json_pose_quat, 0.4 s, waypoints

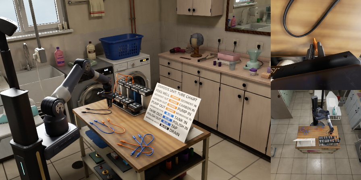R 656 32 25, 3 1 -100, 9 100 1, 13. Base. Camera -859 -1200 935, 78 50 -37, 51 -86 -6
{"arm": {"position": [0.656, 0.032, 0.025], "rotation": [0.016, 0.047, 0.999, 0.004], "gripper": 0.013}, "base": [0.000, 0.000, 0.000]}

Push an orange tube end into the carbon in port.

{"arm": {"position": [0.702, 0.070, 0.156], "rotation": [0.185, 0.094, 0.978, -0.031], "gripper": 0.000}}
